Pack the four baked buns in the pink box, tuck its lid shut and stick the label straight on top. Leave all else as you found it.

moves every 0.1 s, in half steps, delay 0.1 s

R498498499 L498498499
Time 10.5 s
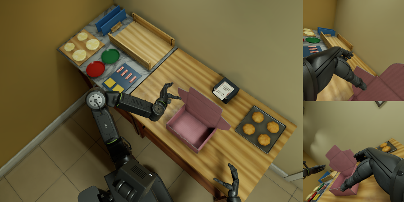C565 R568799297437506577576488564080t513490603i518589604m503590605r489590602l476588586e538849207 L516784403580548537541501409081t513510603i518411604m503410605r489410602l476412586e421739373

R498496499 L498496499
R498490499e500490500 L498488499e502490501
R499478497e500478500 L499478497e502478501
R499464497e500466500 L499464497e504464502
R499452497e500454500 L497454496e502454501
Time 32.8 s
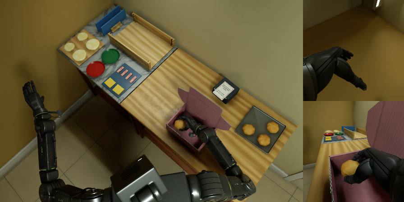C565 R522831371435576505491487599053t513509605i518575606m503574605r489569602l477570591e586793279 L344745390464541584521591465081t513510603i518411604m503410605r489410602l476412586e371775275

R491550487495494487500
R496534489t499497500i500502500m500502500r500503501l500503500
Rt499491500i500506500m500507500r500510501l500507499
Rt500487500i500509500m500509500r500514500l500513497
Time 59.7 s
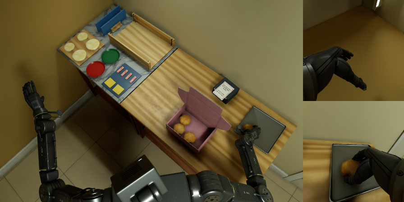C565 R623841365498586551597489523053t513509604i518573605m503575605r490573602l477572592e598781266 L344745390464541584521591465081t513510603i518411604m503410605r489410602l476412586e371775275

Rm500497500r499495500l500497500
R501490498t500501500r499495500
R500468496
R496438489
R485408480502500501500r500498500e527452467
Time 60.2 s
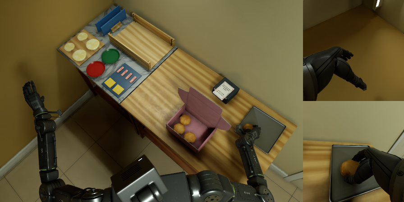C565 R623837365498586551597489523051t513509604i518572605m503573605r489568602l477569592e599779264 L344745390464541584521591465081t513510603i518411604m503410605r489410602l476412586e371775275

R466402464504500500500t500501500e520456450
R439414446511500501500e497478428
R416434430513502500500e473500414
R402446422518504500500l500499500e455514405
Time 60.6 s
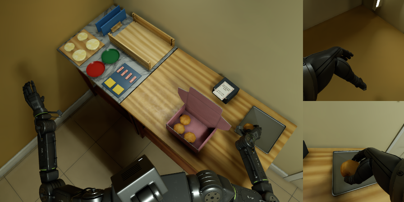C565 R617824359497584554597489522051t513508604i518571605m503573605r489567602l477569592e601774258 L344745390464541584521591465081t513510603i518411604m503410605r489410602l476412586e371775275

R397452419519504498500e445518407
R394456422520504501500e437520410
R389460431520504501500e432524420
R382464445520504501500e428534438
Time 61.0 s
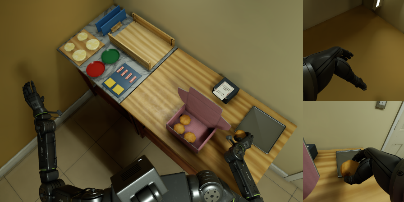C565 R601816346499579562597486519051t513508604i518571605m503573605r489567602l477568592e593777242 L344745390464541584521591465081t513510603i518411604m503410605r489410602l476412586e371775275

R374470466520504501500
R370480493520502501500t500501500e394580484
R372488520517502502500e364602510
R377498547515502501500e350610538
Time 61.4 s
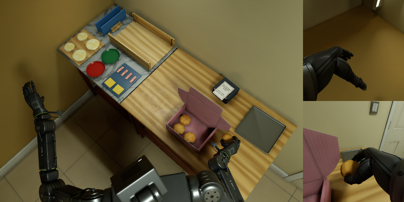C565 R581812341501572570598484515051t513508604i518571605m503573605r489567602l477568592e581784235 L344745390464541584521591465081t513510603i518411604m503410605r489410602l476412586e371775275

R383506568513502502500e364598565
R391512583511500501500e389580586
R398516591509500500500e411564597
R404518593508500502500e422550600
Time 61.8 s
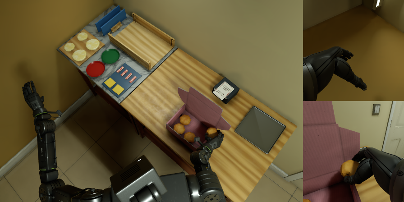C565 R562813352502567574598483513051t513508604i518571605m503573605r489567602l477568592e558801243 L343745390464541584522591465081t513510603i518411604m503410605r489410602l476412586e371775275

R411518588508500502500e432538594
R427514573
R446510552504500500500
R470504530
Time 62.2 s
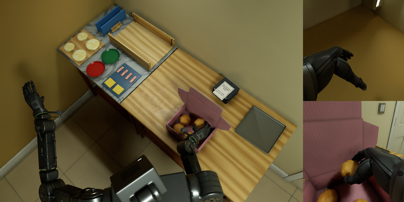C565 R547816366502564577598483511051t513508604i518571605m503573605r489567602l477568592e546808258 L344745390464541584522591465081t513510603i518411604m503410605r489410602l476412586e371775275

hold
hold
hold
hold
